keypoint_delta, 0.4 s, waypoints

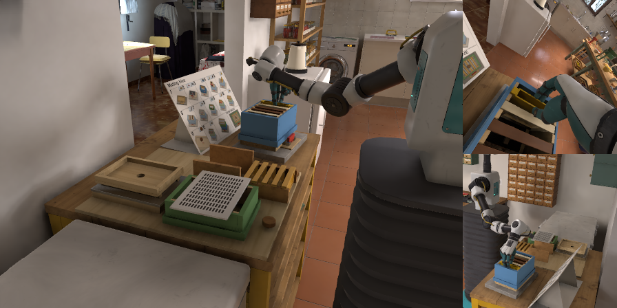R 191 405 1396, 0 100 2, 50 -2 87, 18, tips 14 31 124, 24 63 125, 6 64 125, -11 43 56, -22 42 51. Base. Camera 572, 1 42 91, 100 -1 0

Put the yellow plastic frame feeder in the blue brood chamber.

R500500500497500495503500504t500498500i500503500m500503500r500499500l501500500 B500500500
